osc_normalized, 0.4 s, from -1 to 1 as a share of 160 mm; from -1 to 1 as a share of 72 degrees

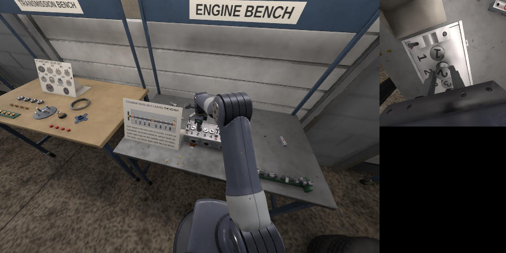R 586 251 136, 0 0 -100, 100 -1 0, 34. Base. Head 14 48. Camera 18 174 777, 64 16 -75, 25 -97 0

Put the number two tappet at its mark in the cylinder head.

[-0.008, -0.005, -0.042, 0.000, 0.000, 0.000, 1.00, 0.000, 0.000, 0.000, 0.000, 0.000]
